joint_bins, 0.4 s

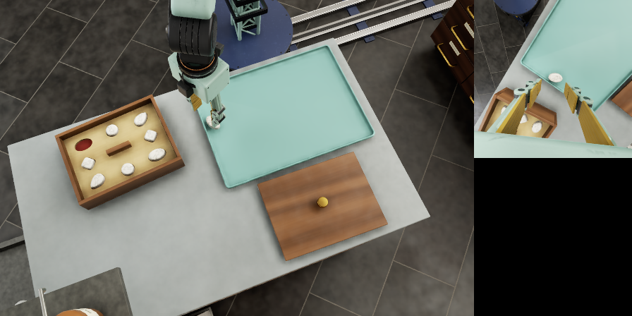R joints 30 42 102 -1 36 33, 712 -395 100, 1 -2 -100, 88 47 0, 66. Torso joints 155. Camera 1200 -471 1083, -31 10 -94, 35 94 -2

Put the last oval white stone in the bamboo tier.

124 132 135 127 117 137 95 128
